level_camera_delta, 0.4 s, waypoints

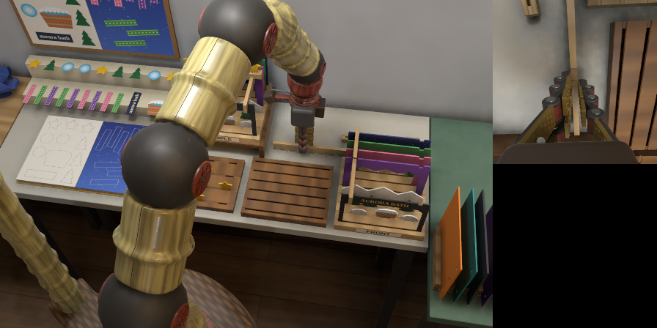R 73 1145 893, 0 100 1, -18 1 -98, 8. Base. Camera 1172, -5 81 59, 100 6 0

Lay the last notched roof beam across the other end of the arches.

R533365474500476500493 B500500500
